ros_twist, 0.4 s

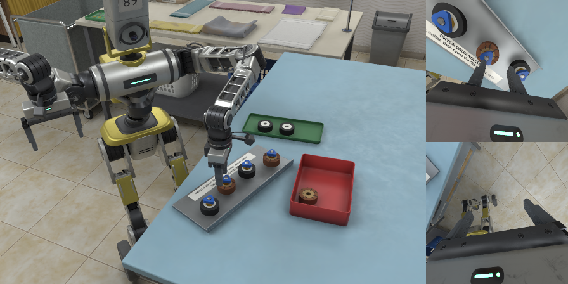R 345 -312 282, 0 0 -100, 0 -100 0, 110. L 512 97 96, 1 0 -100, 75 -66 1, 46. Base. Camera 1339 -310 891, -73 34 -59, 45 89 -5

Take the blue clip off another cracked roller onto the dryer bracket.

right_twist: {linear: {x: 0.000, y: 0.000, z: 0.000}, angular: {x: 0.00, y: 0.00, z: 0.00}}
right_gripper: {position: 0.110}
left_twist: {linear: {x: -0.031, y: 0.049, z: -0.002}, angular: {x: 0.00, y: 0.00, z: 0.00}}
left_gripper: {position: 0.046}
cmd_vel: {linear: {x: 0.000, y: 0.000}, angular: {z: 0.000}}
